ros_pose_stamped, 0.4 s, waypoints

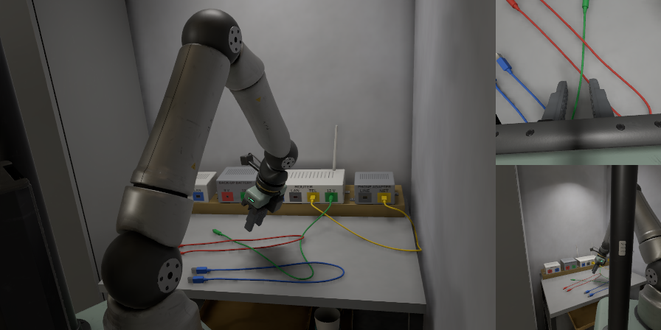R 443 282 85, -13 43 -89, 97 23 -3, 28. Base. Camera -162 -590 621, 54 77 -34, 80 -60 -10
pose: {position: {x: 0.4428, y: 0.2823, z: 0.0851}, orientation: {x: -0.605, y: -0.763, z: -0.130, w: 0.189}}
gripper: {position: 0.0276}
base: {forward: 0.0000, left: 0.0000, turn_left: 0.000}

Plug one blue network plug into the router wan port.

pose: {position: {x: 0.3275, y: 0.2873, z: 0.0748}, orientation: {x: -0.390, y: -0.885, z: -0.100, w: 0.235}}
base: {forward: -0.0001, left: 0.0001, turn_left: 0.000}
